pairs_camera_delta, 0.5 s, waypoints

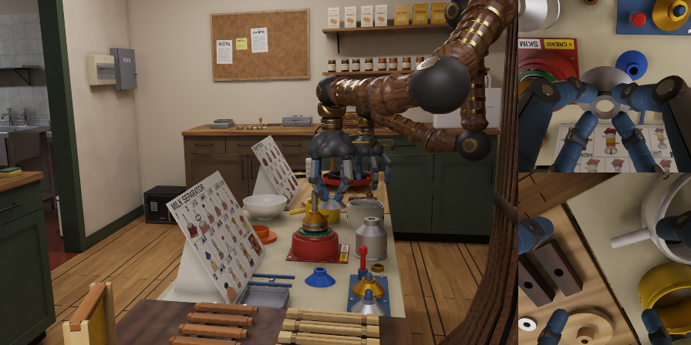R 420 33 1960, 4 98 19, -99 6 -14, 148, tips 0 -84 179, 84 0 179, 0 84 179, -83 0 179. L 201 59 1387, 3 98 19, 55 14 -82, 30, tips 0 25 178, 25 0 179, 0 -25 179, -25 1 178. Base. Camera 1337, -3 -98 -19

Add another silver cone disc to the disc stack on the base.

R: position x=+0 y=+0 z=+1 rotation rx=-0.1 ry=+0.0 rz=+0.1 grip=+1 thumb thumb_x=+0 thumb_y=+0 thumb_z=+0 index index_x=+0 index_y=+0 index_z=+0 middle middle_x=+0 middle_y=+0 middle_z=+0 ring ring_x=+0 ring_y=+0 ring_z=+0 | L: position x=-30 y=-64 z=+145 rotation rx=+0.1 ry=+0.1 rz=-0.1 grip=-15 thumb thumb_x=+0 thumb_y=-4 thumb_z=-1 index index_x=-6 index_y=+1 index_z=-3 middle middle_x=-1 middle_y=+5 middle_z=-2 ring ring_x=+7 ring_y=+0 ring_z=-3 | base forward=+0 left=+0 turn_left=+0.0
